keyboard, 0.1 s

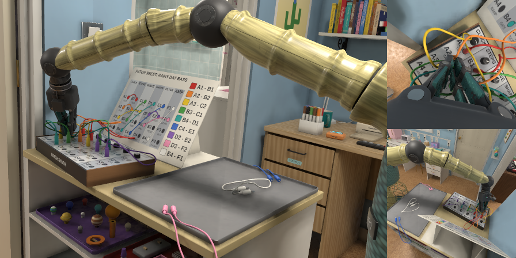R -376 314 1225, 3 92 40, 100 0 -9, 6. Base. Camera 1217, 2 23 97, 100 -8 0

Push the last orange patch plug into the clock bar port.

> f3 x6
